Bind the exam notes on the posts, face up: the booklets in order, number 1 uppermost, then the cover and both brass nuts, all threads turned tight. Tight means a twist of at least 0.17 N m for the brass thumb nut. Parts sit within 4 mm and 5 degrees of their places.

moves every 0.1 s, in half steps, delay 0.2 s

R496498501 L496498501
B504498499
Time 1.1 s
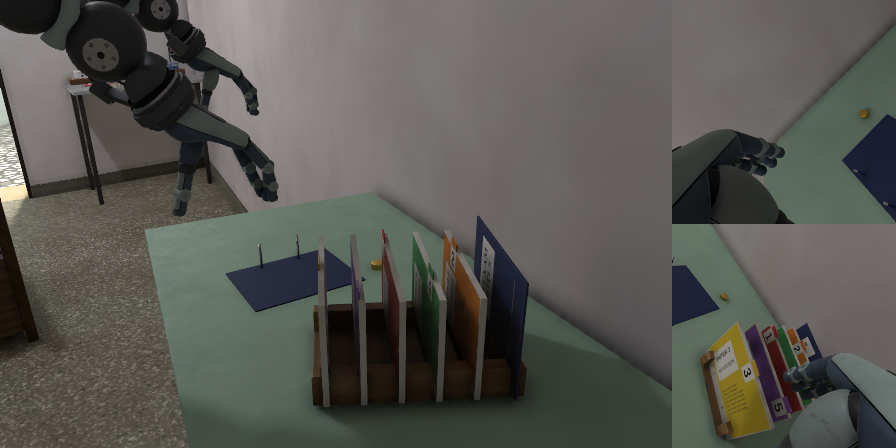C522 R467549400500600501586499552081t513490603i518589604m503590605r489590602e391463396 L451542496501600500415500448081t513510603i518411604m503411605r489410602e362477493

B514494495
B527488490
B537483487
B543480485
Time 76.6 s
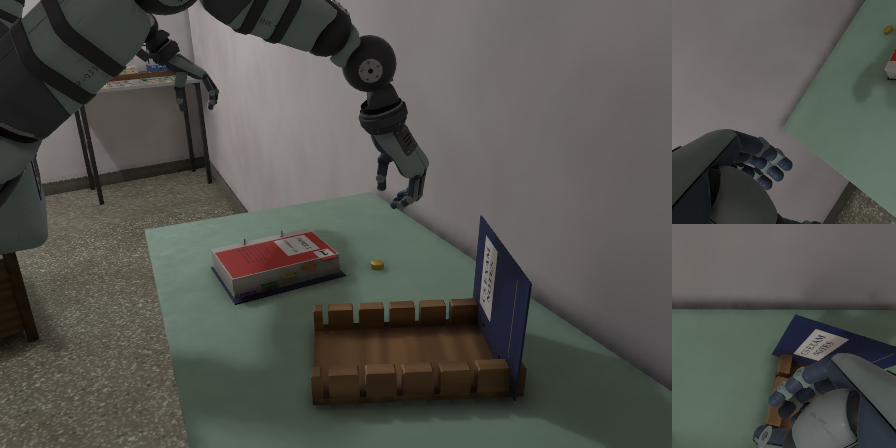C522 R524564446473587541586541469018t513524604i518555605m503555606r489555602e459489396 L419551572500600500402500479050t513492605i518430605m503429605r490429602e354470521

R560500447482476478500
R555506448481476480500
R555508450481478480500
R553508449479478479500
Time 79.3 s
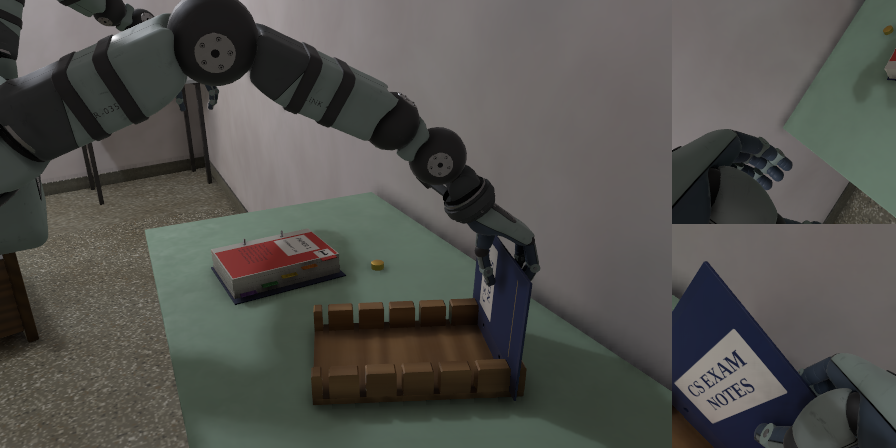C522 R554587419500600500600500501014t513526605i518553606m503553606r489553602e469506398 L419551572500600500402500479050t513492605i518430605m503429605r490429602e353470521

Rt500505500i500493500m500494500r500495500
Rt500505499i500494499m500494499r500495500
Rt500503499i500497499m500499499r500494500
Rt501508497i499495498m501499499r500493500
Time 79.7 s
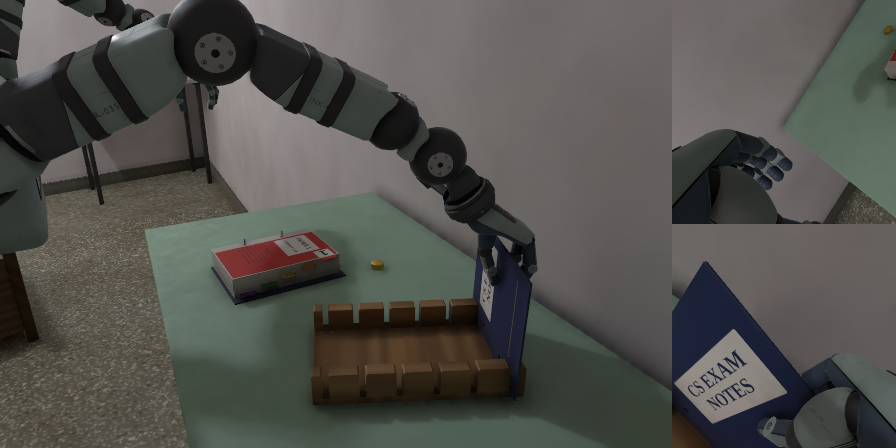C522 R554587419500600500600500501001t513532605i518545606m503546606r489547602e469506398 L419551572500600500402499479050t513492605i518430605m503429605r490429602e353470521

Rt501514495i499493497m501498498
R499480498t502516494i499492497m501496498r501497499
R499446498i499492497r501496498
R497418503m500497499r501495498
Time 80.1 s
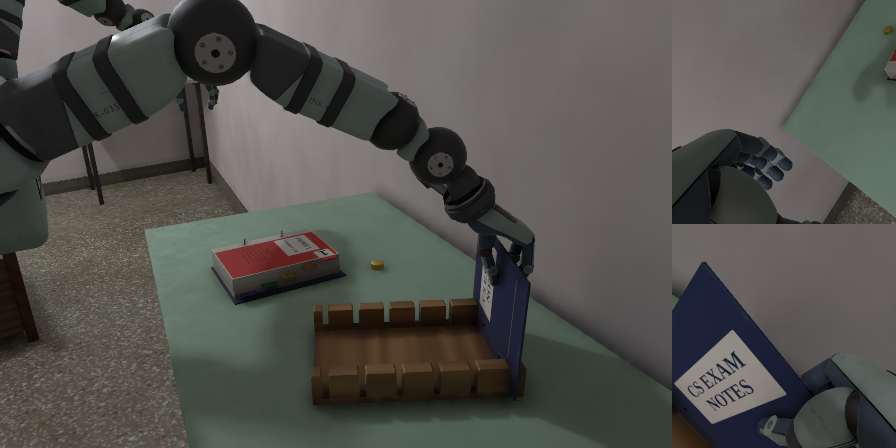C522 R554587419500600500600500501000t513532605i518544606m504545605r488543603e469506398 L419551572500600500402499479050t513492605i518430605m503429605r490429602e353470521

R497406511r501496498
R497400524r501496498
R498398533t501515494i500490496r501498499
R499398539
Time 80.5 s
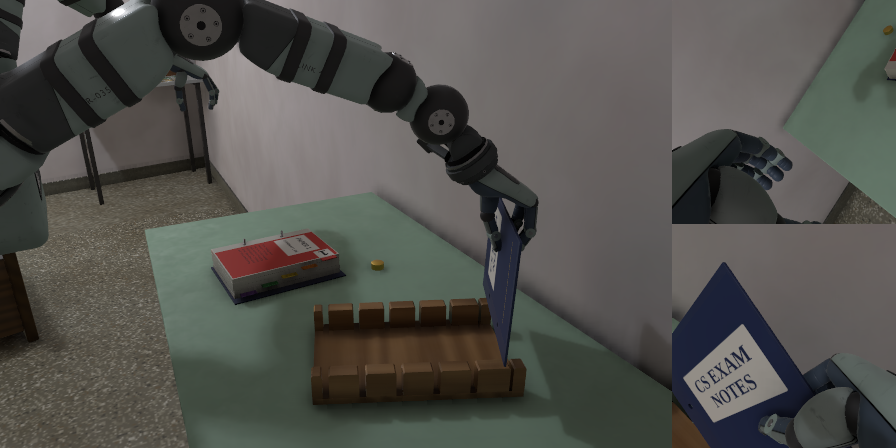C522 R554569421500600500600500501000t513533604i517544606m504543605r489541602e464497399 L419551572500600500402500479050t513492605i518430605m503429605r490429602e353470521

R496398541
R490402541503504503500
R481412542507508511500
R472438538513512519500
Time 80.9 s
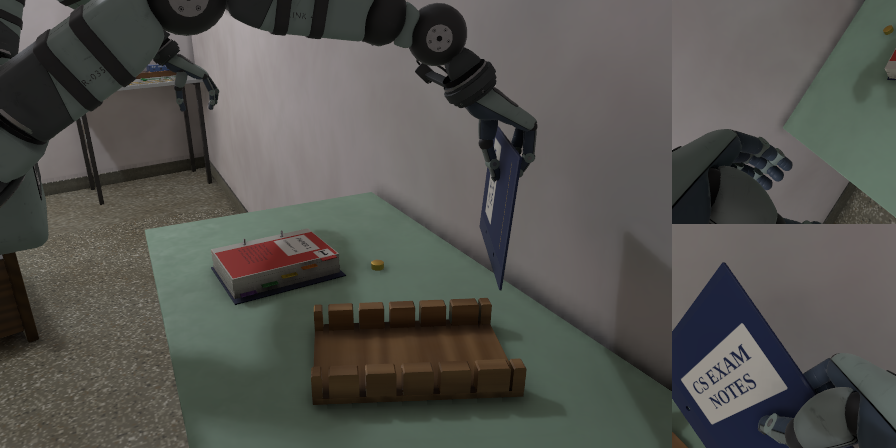C522 R554547430499600501600501501000t514533604i519544606m504543605r490541602e460493407 L419551572499600500402499479050t513492605i518430605m503429605r490429602e353470521

R467474528518516524500
R463496520519518527500
R459502519519518527500t500514494r500499499
R455504518519518527500
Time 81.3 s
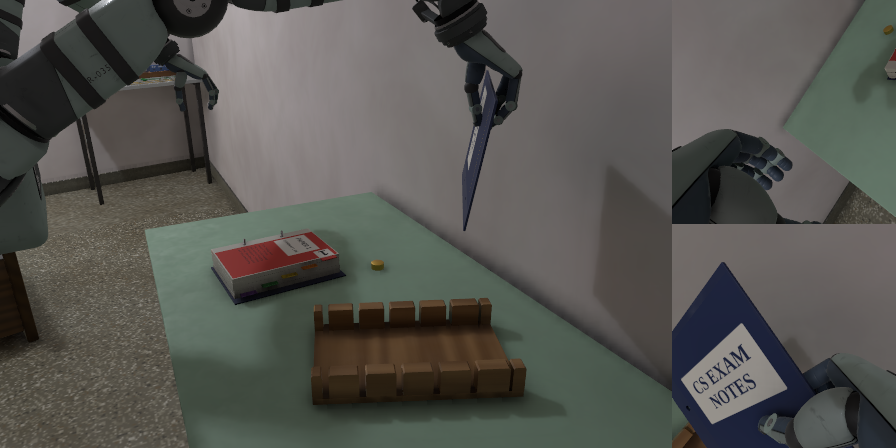C522 R548536438485598512598516492000t514533604i519544606m504543605r490541602e460496411 L419551572500600500402499479050t513492605i518430605m503429605r490429602e353470521

R450506521519518527500
R448508522519518527500
R443510523517520526500
R438514525517520528500
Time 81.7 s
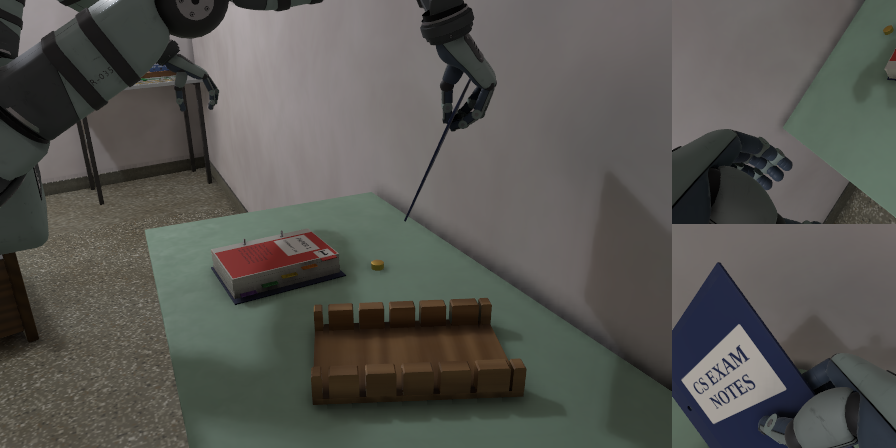C522 R539537443471592527592535483000t514533604i519544606m504543605r489542602e460494411 L419551572500600500402499479050t513492605i518430605m503429605r490429602e353470521

R435518529517518528500
R431522529515518527500
R428526531515520527500
R426534530515520527500
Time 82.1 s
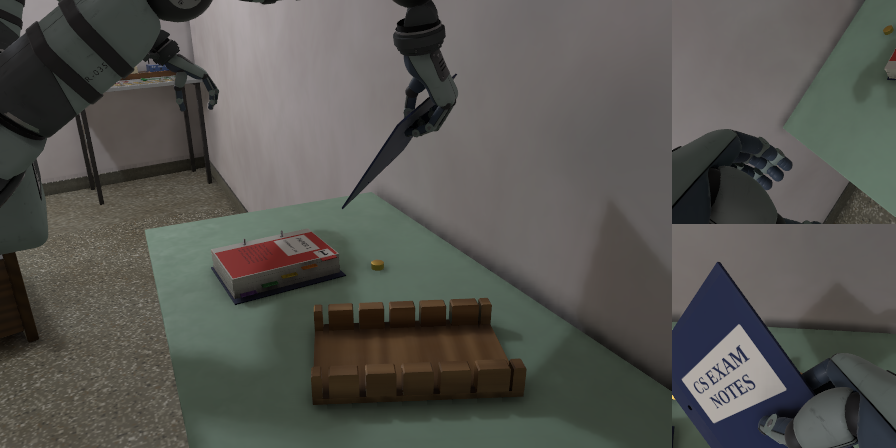C522 R526540450458579544580555477000t514533604i519544606m504543605r489542602e458490406 L419551572500600500402499479050t513492605i518430605m503429605r490429602e353470521

R424540530514520529500
R424548530514520529500
R424558530515520527500e534546441
R427566526513520525500
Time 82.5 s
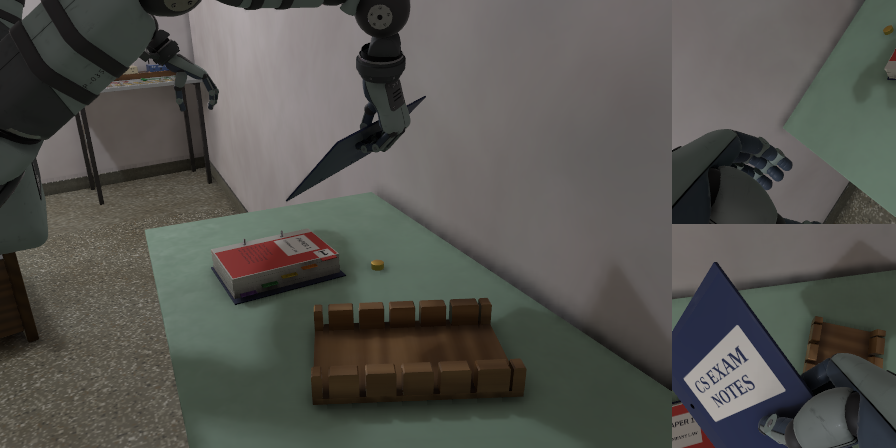C522 R507548459450561561559576473000t514533604i519544606m504543605r489542602e461491392 L419551572500600500402500479050t513492605i518430605m503429605r490429602e354470521

R435572522512520522500
R440576518511518520500
R445578515511516518500
R450578514511514518500
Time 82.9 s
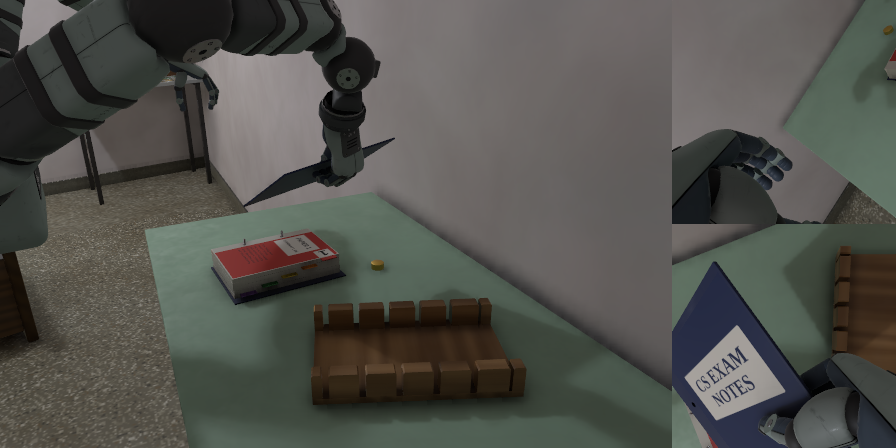C522 R494561465450547573542586473000t514533604i519544606m504543605r489542602e466500382 L419551572500600500402499479050t513492605i518430605m503429605r490429602e354470521

R454578513510514516500
R457578510508514515500
R458576508508514515500
R469558507507512511500
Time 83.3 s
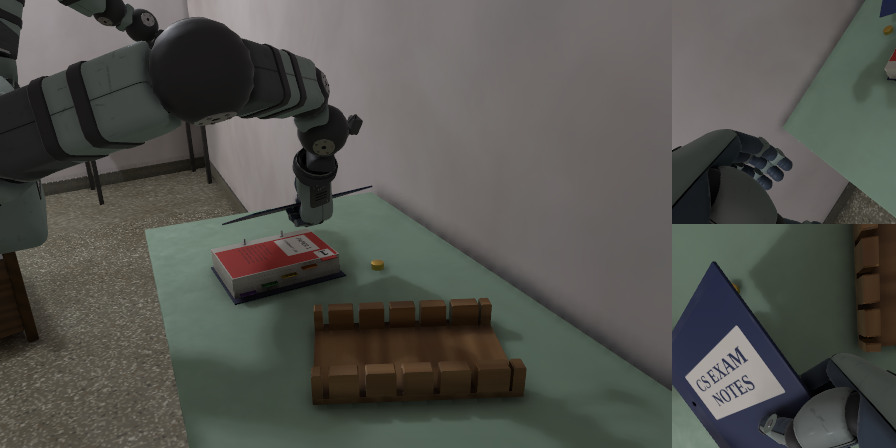C522 R482581469455533583526594476000t513533604i519544606m504543605r489542602e471516376 L419551572500600500402499479050t513492605i518430605m503429605r490429602e354470521

R485524502
Rt499514495m500499500r501498499
hold
hold
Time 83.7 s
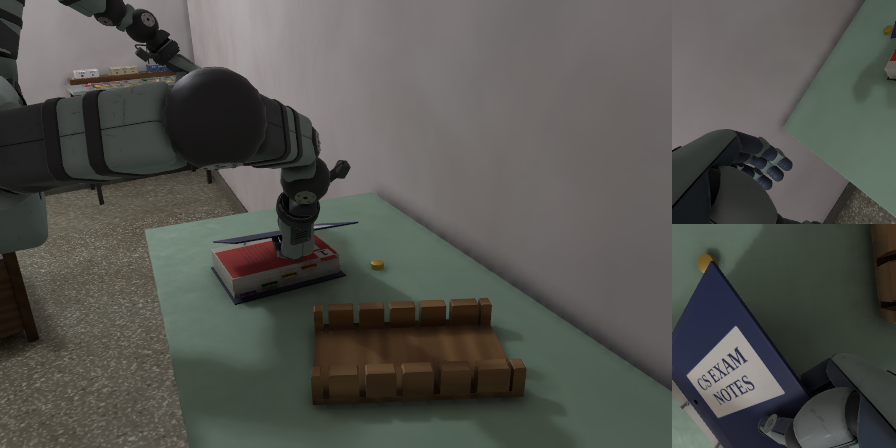C522 R477591471459527587518596478000t513533604i519544606m504543605r489542602e472522375 L419551572499600500402499479050t513492605i518430605m503429605r490429602e354470521

R490504518502500501500
R483508537504500499500
R479508544505500497500
R479508542505500497500
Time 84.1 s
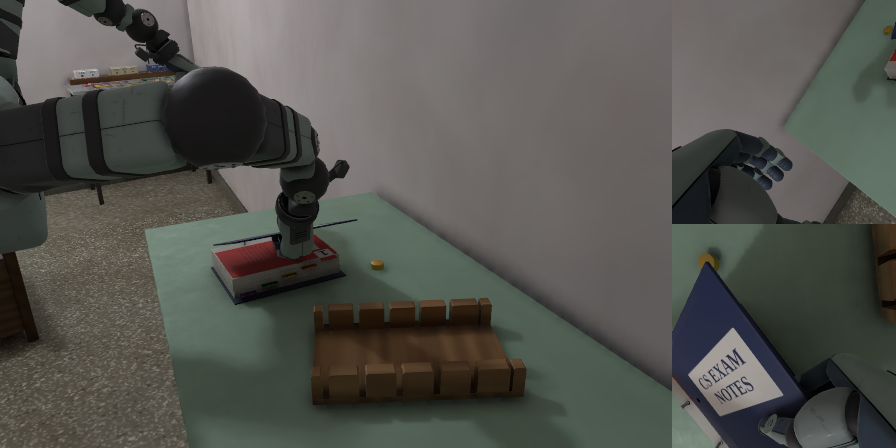C522 R476591474458527587518596479000t513533605i519544606m504544605r490542602e473523378 L419551572500600500402500479050t513492605i518430605m503429605r490429602e354470521

R481510536506500500500
R486514527506500500500
R490516520
R492516512502500501500
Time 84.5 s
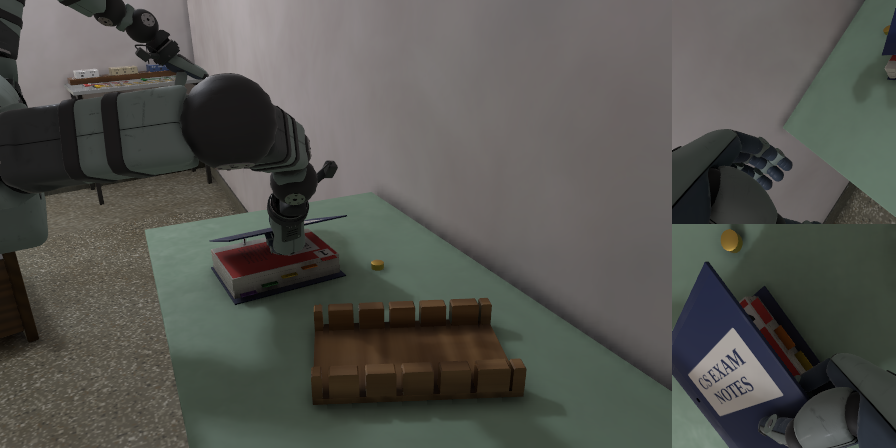C522 R472593482459524588519597482000t513533605i519544606m504544605r490542602e474525383 L419551572500600500402499479050t513492605i518430605m503429605r490429602e354470521

R494508505
R496502499
hold
hold
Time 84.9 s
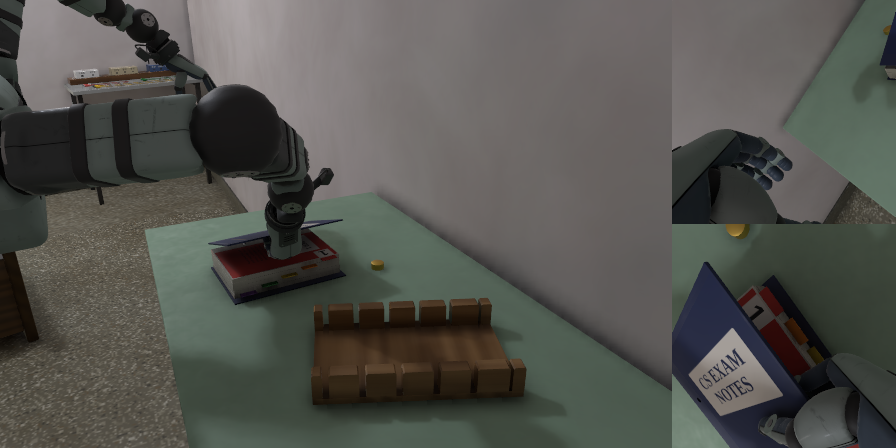C522 R471596486459523588519597484000t513533605i519544606m504544605r490542602e474528386 L419551572500600500402499479050t513492605i518430605m503429605r490429602e354470521

R499504498505500504500
R499510498507500506500
R499512498501500502500
R499510498494500498500
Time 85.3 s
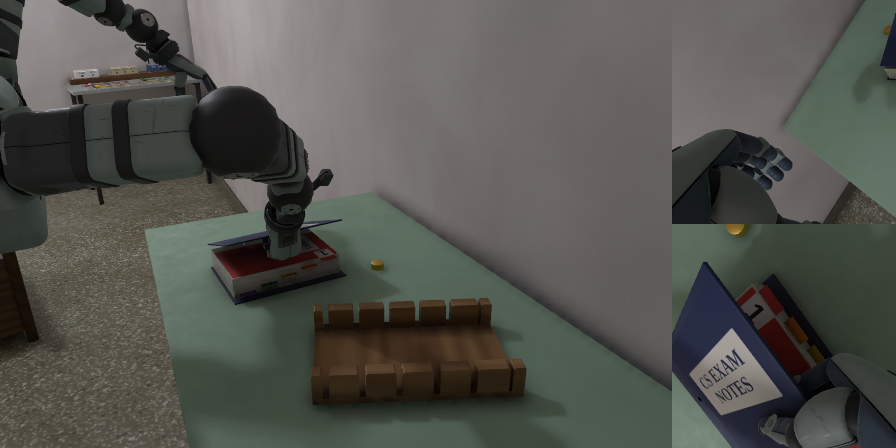C522 R471597485458521588518597485000t513533605i519544606m504544605r490542602e474528386 L419551572500600500402500479050t513492605i518430605m503429605r490429602e354470521

R499508498489500495500
R499504498486500492500
R498502499484500491500
R498502499483502493500
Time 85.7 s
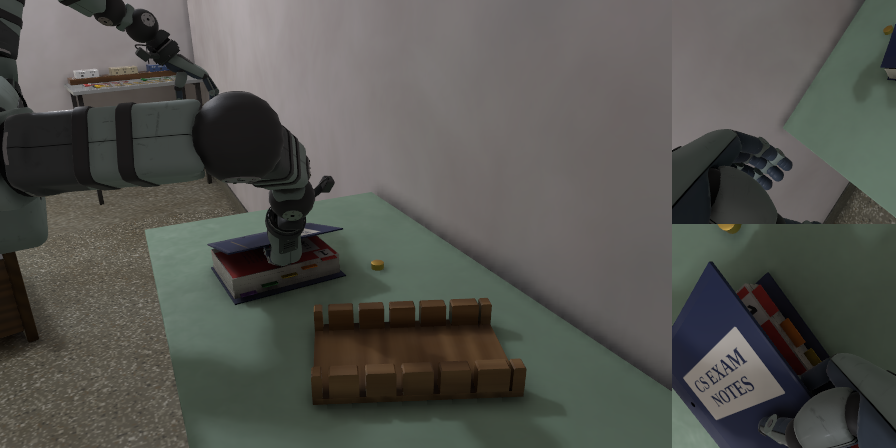C522 R471600485458524588518597482000t513533605i519544606m504544605r490542602e475529388 L419551572500600500402499479050t513492605i518430605m503429605r490429602e354470521

R499502498489500495500m500498498r500498499
hold
hold
hold
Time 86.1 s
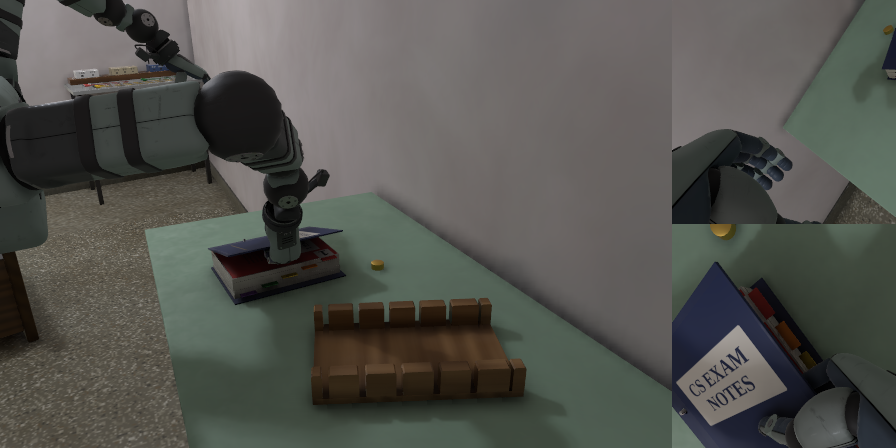C522 R471601485460535585523593472000t513533605i519544606m504544605r490542602e474525393 L419551572500600500402500479050t513492605i518430605m503429605r490429602e354470521

R499498498498500499500t500507498i499495499m500499500r500499499
R499498498496500501500t501500500i500499500m500500501r501500500
R499498498496500501500t500499500i500501500m500501500r500501500
R499496498496500499500
R501496498496500499500t499499499i500501499m500501499r500501500
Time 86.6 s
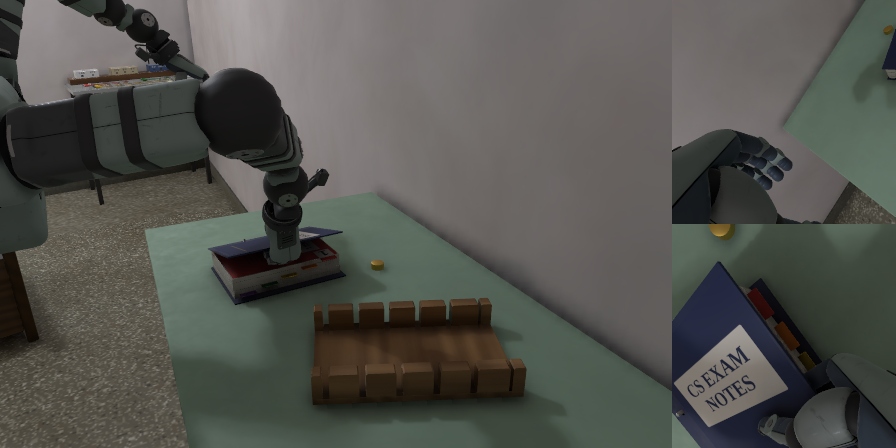C522 R470601485460537584523592470000t513532605i519545606m503545605r490543602e474524394 L419551572500600500402499479050t513492605i518430605m503429605r490429602e354470521

R501498496494500498500i500501500m500502500r500501500e500502506
R508500479489500495500t500495500i500505499m500505500r500505500
R516504461480500490500t500492500i500512499m500509500r500507499
R520506454474500488500t500494500i500509499r500508499
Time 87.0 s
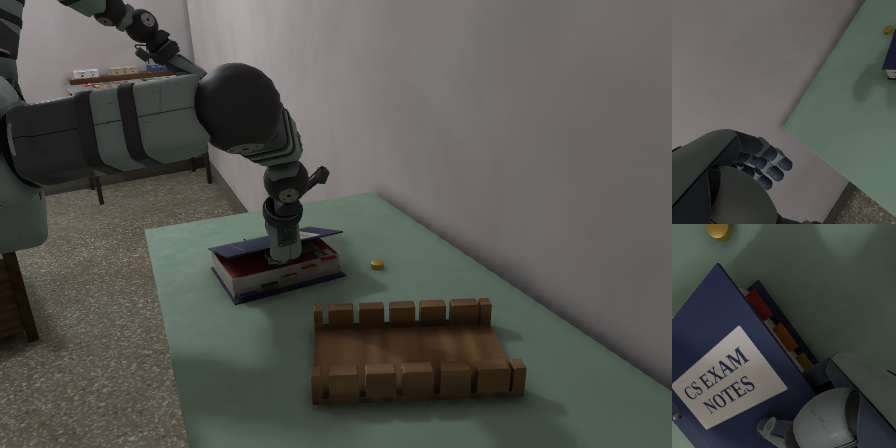C522 R471601485460540582524591467003t513531604i519546606m503546605r490545603e474524395 L419551572500600500402500479050t513492605i518430605m503429605r490429602e354470521

R520506454472500488500i499505500r500507500
R524498449478500489500i499500500r500505500
R524482449484500491500r500503500
R515448465r500501500
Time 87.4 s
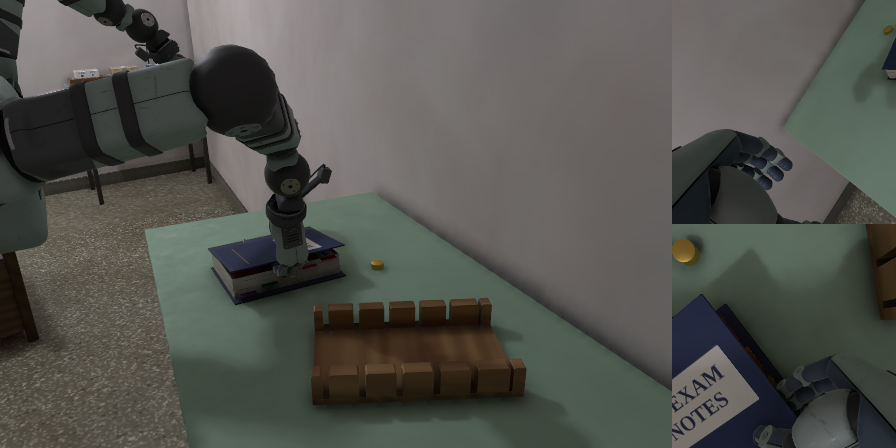C522 R476603474465559573532580450019t513524604i518556605m503555605r490555602e472517396 L419551572500600500402500479050t513492605i518430605m503429605r490429602e354470521

R505422485r500499500
R499444496
R498480499
hold
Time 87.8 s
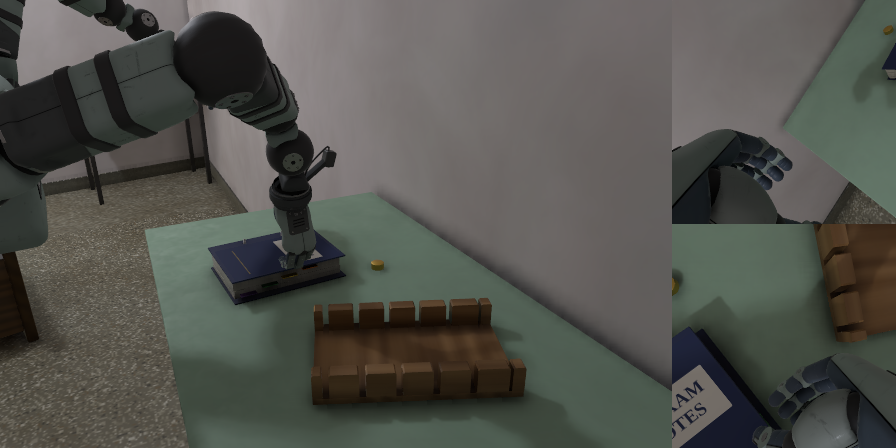C522 R479593468467564570534577446019t513524604i518555605m503555605r490556602e471510392 L419551572500600500402499479050t513492605i518430605m503429605r490429602e354470521

hold
hold
hold
Ri500501501m500500501
